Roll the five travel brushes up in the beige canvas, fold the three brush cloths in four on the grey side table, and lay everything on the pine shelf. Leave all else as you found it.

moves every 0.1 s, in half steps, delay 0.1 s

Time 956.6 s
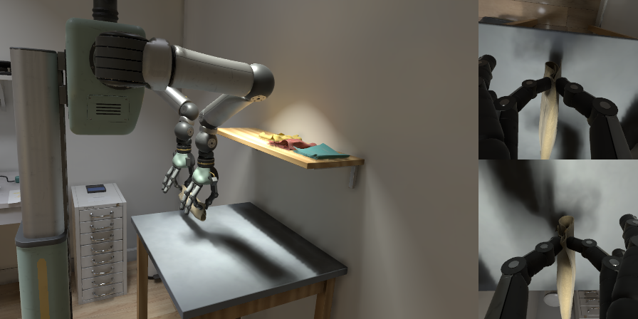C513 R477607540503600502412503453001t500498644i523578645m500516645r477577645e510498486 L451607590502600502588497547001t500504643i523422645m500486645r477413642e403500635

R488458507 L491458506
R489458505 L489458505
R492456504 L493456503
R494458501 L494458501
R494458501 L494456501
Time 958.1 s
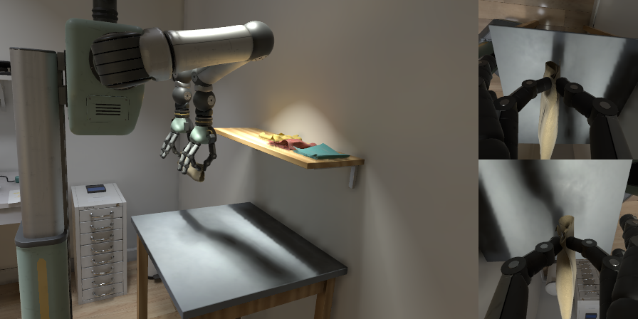C513 R474572543503600501412504453001t500498644i523578645m500516645r477577645e508471485 L448572593503600502588496547001t500504643i523422645m500486645r477413642e392481636

R498456499e488454492 L499456497e491472499
R500456500 L501458498e492470497
R503456499 L503456499500500500500e491472496
R504456498 L504456498e492470495
R504456498 L504456498e492468495
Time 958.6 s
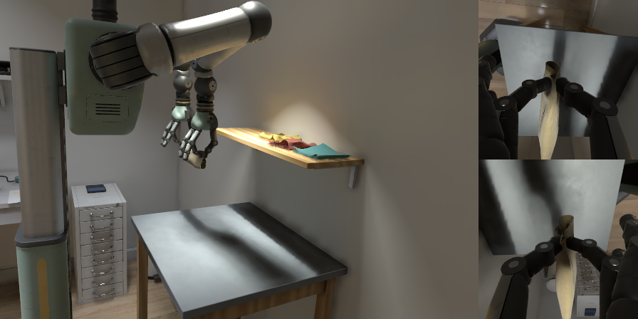C513 R474560543503600501412504453001t500498644i523578645m500516645r477577645e505461483 L448561593504600502588496547001t500504643i523422645m500486645r477413642e390473634

R504454501 L506454499499500502500e496468492
R506454502e486462488 L506452502e497466491
R508454503e480454487 L508452503e498464489
R511452505499500502500e482460488 L512452503499500502500e500466488
R514456504e489474491 L514456504e503466488
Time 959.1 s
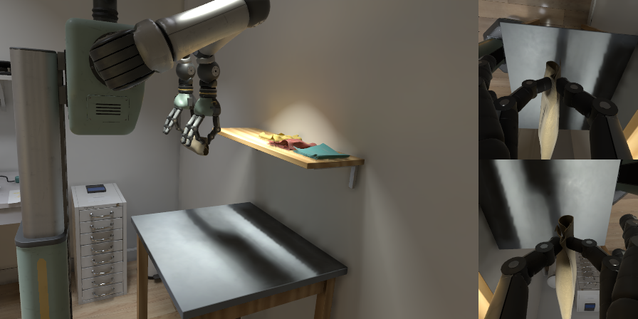C513 R476548544504600501412504453001t500498644i523578645m500516645r477577645e502451480 L450549594503600502588497547001t500504643i523422645m500486645r477413642e388464632

R516458505501500503500e493482493 L517458507499500502500e505464484
R517464507501502503500e493486496 L517464507e509470487
R520472506498500503500 L517470507499500504500
R522476507498500503500 L521476509
R524478511498500503500 L524480511498500503500e522476485
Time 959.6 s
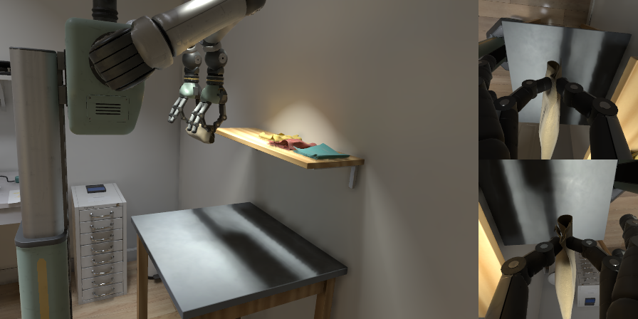C513 R481538547501600500412501453001t500498644i523578645m500516645r477577645e500446477 L455539597500600500588500547001t500504643i523422645m500486645r477413642e390455628

R530482513497500505500 L530482513497500505500e525466480
R533484515497500505500 L535482516497500505500e535470480
R533488515498500506500e485492516 L535486516498500506500
R532492514498500506500e479486517 L529492514498500506500
R527494510498500503500 L524494511498500503500
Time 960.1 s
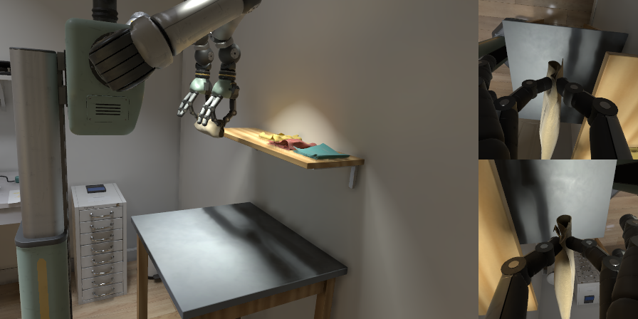C513 R489534551495600497412495454001t500498644i523578645m500516645r477577645e497444480 L463534601495600498588505547001t500504643i523422645m500486645r477413642e397448624

R517496507499500502500 L517496507498500503500
R508498503 L508496503
R501498498 L501496498
hold
hold
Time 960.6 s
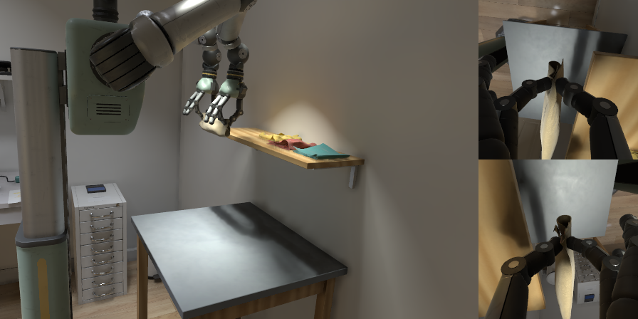C513 R494533554493600496412492454001t500498643i523578645m500517645r477577645e495443482 L468534603492600496588509547001t500504643i523422645m500486645r477413642e402447623

hold
hold
hold
R504502498499500502500 L503500499
R507504500498500503500 L507504500499500502500
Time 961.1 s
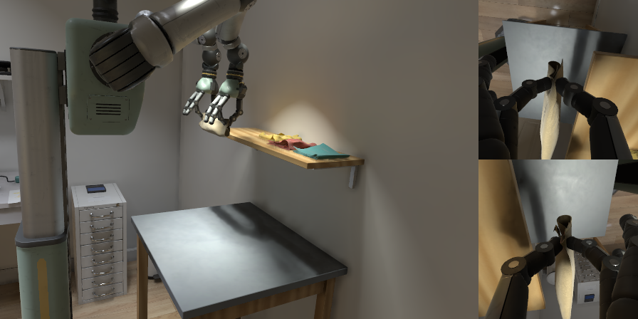C513 R494533554494600496412493454001t500498643i523578645m500516645r477577645e495443482 L468534603493600496588508547001t500504643i523422645m500486645r477413642e402447623

R511508502499500504500 L511508502
R515510503499500504500 L514508504498500503500
R517508504 L516508505
R518506505499500502500 L516508505501500503500
R517506504498500503500 L514506507501500503500
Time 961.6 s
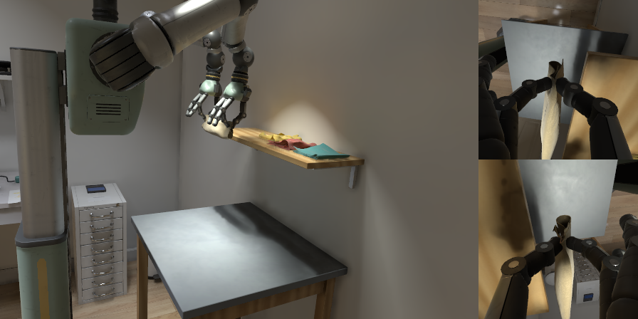C513 R497536555490599495412489454001t500498643i523578645m500517645r477577645e495445485 L471536605491599495588511546001t500504643i523422645m500486645r477413642e406448622

R516506505 L516504505498500503500
R517506507498500503500 L517504507498500503500
R517506507499500504500 L517504507498500503500
R517504507 L517504507
R516502505499500502500 L517504507499500502500
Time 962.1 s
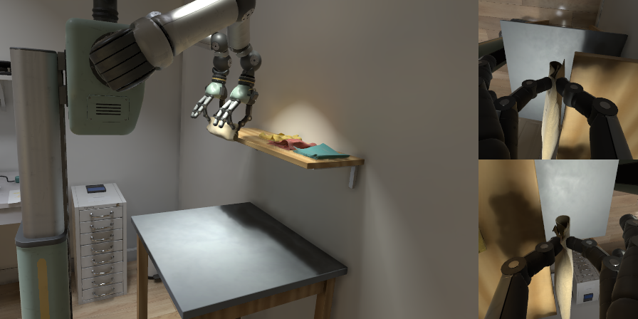C513 R502538558487599493413485454001t500498643i523578645m500517645r477577645e494448489 L476538608487599493588515546001t500504643i523422645m500486645r477413642e413448620

R516502505 L517502507
R516504505 L514502507
R516504505 L516502505
R516504505 L517500507
R518504505 L519500508
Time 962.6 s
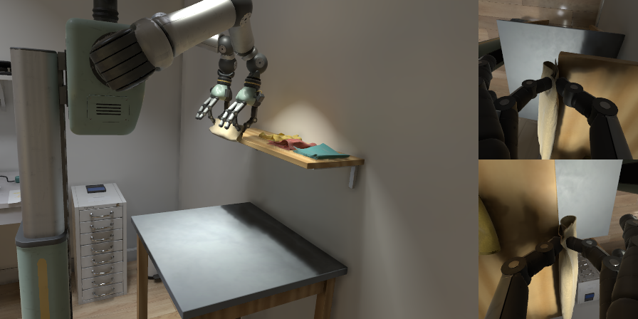C513 R507539560486599492413484454001t500498643i523578645m500517645r477577645e492451494 L481539610486599492587516546001t500504643i523422645m500486645r477413642e418449618

R517502507 L519502508
R517502507 L517504507
R516502505 L516504505
R516504505 L516502505
R516504505501500498500 L517502507503500499500
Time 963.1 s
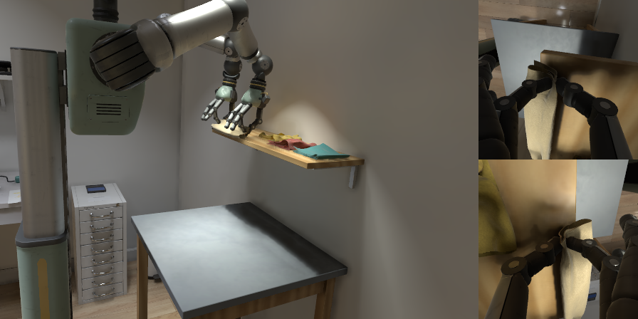C513 R512540563486599492413484454001t500498643i523578645m500517645r477577645e489454498 L486541613486599492587516546001t500504643i523422645m500486645r477413642e423450617

R514506504502500497500 L517504507
R515506503 L516504505502500497500
R513504502502500497500 L514504504
R511502502 L511502505502500497500e514500493
R508502503 L508502503
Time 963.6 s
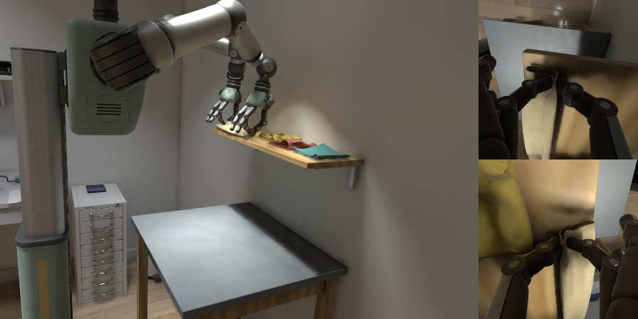C513 R517542565488599493412486454001t500498643i523578645m500517645r477577645e488457501 L491542616488599494588514546001t500504643i523422645m500486645r477413642e427451615

R504502501501500498500 L507500500
R502502497 L503500499501500498500
hold
hold
hold
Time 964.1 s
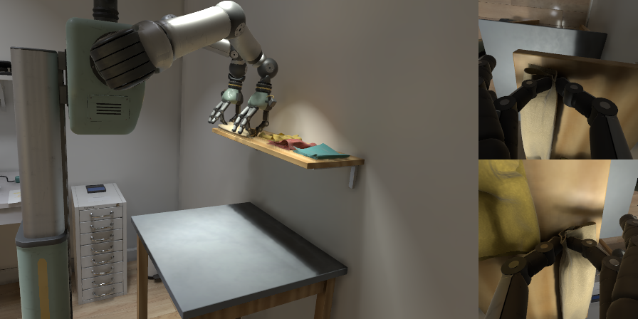C513 R519542567489599494412487454001t500498643i523578645m500517645r477577645e488458502 L493543617489599495588512546001t500504643i523422645m500486645r477413642e428450615

hold
hold
R499500494 L498498496
hold
hold
hold
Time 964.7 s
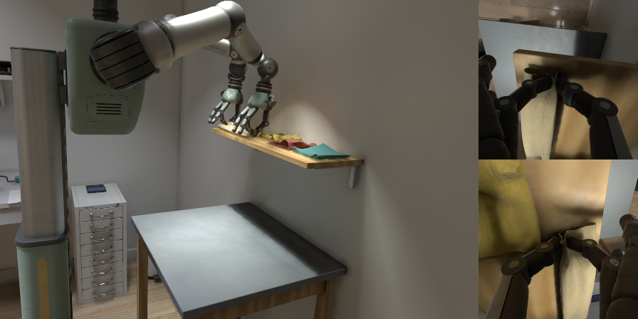C513 R519543566489599494412487454001t500498643i523578645m500517645r477577645e488458502 L493543616489599495588512546001t500504643i523422645m500486645r477413642e428450615

L502498497
R501498496 L507498500
R505500496501502498500 L511498502
R505500496502502497500 L512498503501500498500
R504498498 L513500502
R502498497 L511500502501502498500
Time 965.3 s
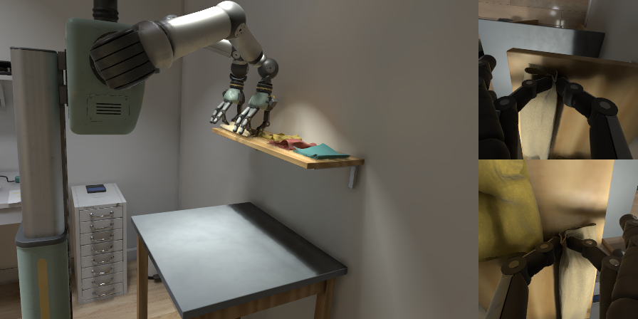C513 R520543567490599495412488454001t500498643i523578645m500517645r477577645e488458502 L495543618490599495588512546001t500504643i523422645m500486645r477413642e430451614

R501500498501500498500 L506498502
L504498501
hold
R499498494
hold
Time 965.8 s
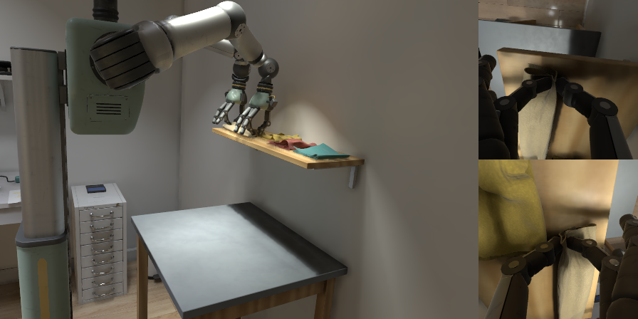C513 R521543567491599495412489454001t500498643i523578645m500517645r477577645e488458502 L498543619490599495588511545001t500504643i523422645m500486645r477413642e432451613

hold
Rr500501500 Lt500479487m500533481r500497498
Rt500513492i500507497m500474488r500507497 Lt500487492i500494497m500525488r500496497
Rt500496499i500517490m500489497r500514492 Lt500503499i500484491m500509497r500493495
Rt500483501i500517490m500501501r500517490 Lt500515501i500484491m500497501r500488491
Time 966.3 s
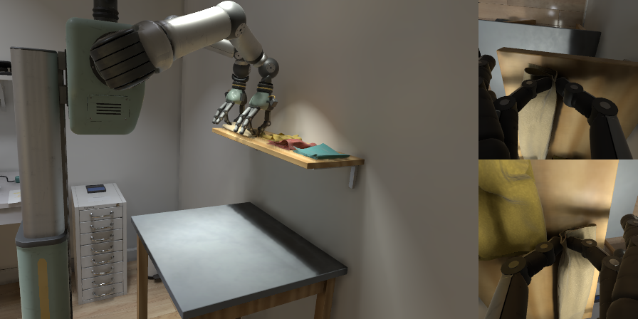C513 R521542567491599495412489454001t500498644i523579645m500517645r477579644e488458502 L498543618490599495588511545001t500505643i523421644m500486645r477413641e432451613

Rt500482501i500514491m500503502r500514491 Lt500516502i500483489m500495502r500488491
Rt500482501i500512491m500506502r500511492 Lt500516501i500488491m500493502
Rt500491501i500508493r500509493 Lt500508501m500495501
Rt500497500m500502500 Lt500503500i500496496m500498500r500496497
Lt500499500r500496496
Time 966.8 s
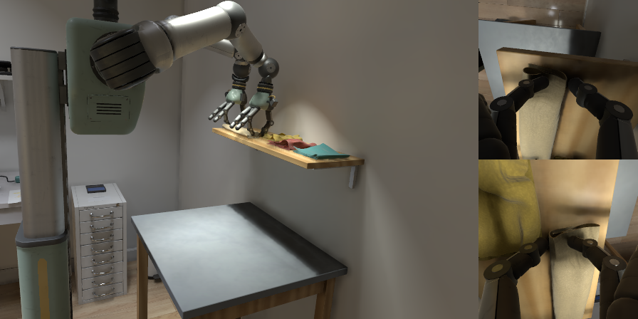C513 R521542567491599495412489454023t500478645i523600631m500519647r477600631e488458502 L498543619490599495588511545024t500522645i523399631m500481647r477402634e432451613

Rt500501500i500504496
Ri500504496 Lr500496497
Ri500504496
hold
hold
R498492496 L498490496
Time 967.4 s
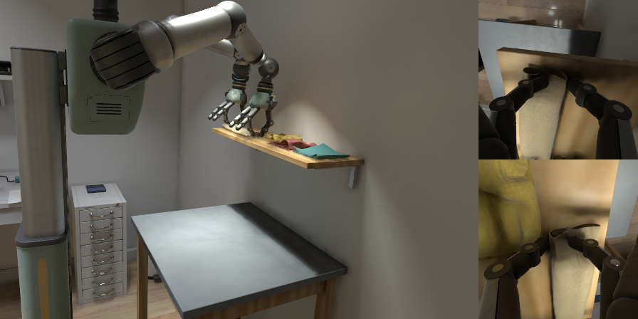C513 R521542567491599495412489454023t500479645i523598633m500519646r477602629e488458502 L498543619490599495588511545022t500521645i523398629m500481646r477397629e432451613

R498482496i500504496 L498480496
R497472493 L498472496
R496468492 L496468495
R494468494 L496466495
R494470494i500504496 L496468495
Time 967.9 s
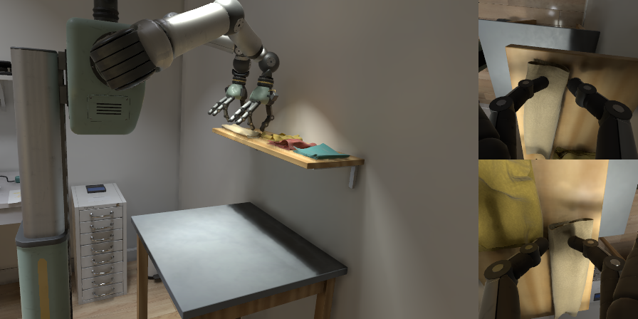C513 R521537567491599495412490454023t500479645i523598633m500519646r477602629e487455502 L497537618491599495588511545022t500521645i523398629m500481646r477397629e431449612

R494474491 L493474496
R492476490501500498500 L491476496501500498500
R488476485 L484476495
R487476477502500497500i500504496 L480476494501500496500
R484478473502500497500 L476476494502498494500
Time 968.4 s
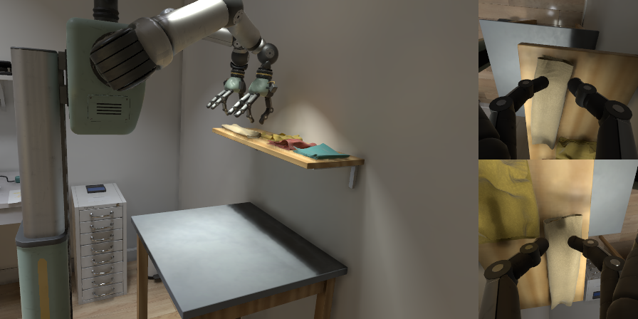C513 R519530565492600496412491454023t500479645i523598633m500519646r477602629e486450499 L495530618492600496589509545022t500521645i523398629m500481646r477397629e428445611

R484480470502500494500 L471480493503498495500
R481484471502500494500 L472482491502500497500
R483486472502500497500i500504496 L476486494502500497500
R488490478502500497500 L480490494502500497500
R490494482 L486492496
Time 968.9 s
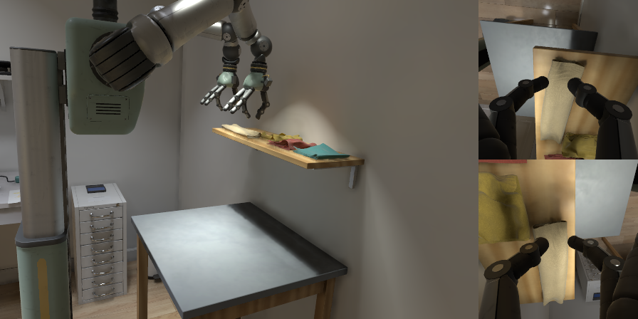C513 R515525558496600498411496454023t500479645i523598634m500519646r477602629e490443489 L489526617496600498589504546022t500521645i523398629m500481646r477397629e418443615

R493496488 L491496496
L495498497500500500500
Ri500504496
hold
hold
R492500483t500498500m500502500 L488498492t500502500m500498500e494496498
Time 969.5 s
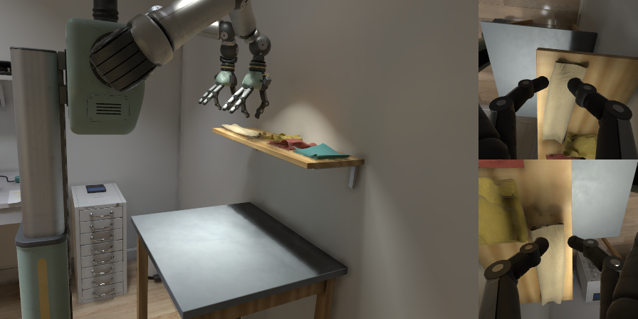C513 R514525557497600498411497454023t500479645i523597634m500519646r477602629e491441486 L487525617497600498589504546022t500521645i523398629m500481646r477397629e415443616

R486500470t500494500i500504497m500506500 L479500489501500498500t500506500m500495500
R481500456t500491500m500509500 L467500485t500509500m500491500
R478500450501500498500t500489500m500511500 L460500484t500511500m500489500
R476502446t500488500i500504496m500512500 L458500484t500512500m500488500
R479504445t500487500i500504497m500512500 L458502484t500513500m500488500
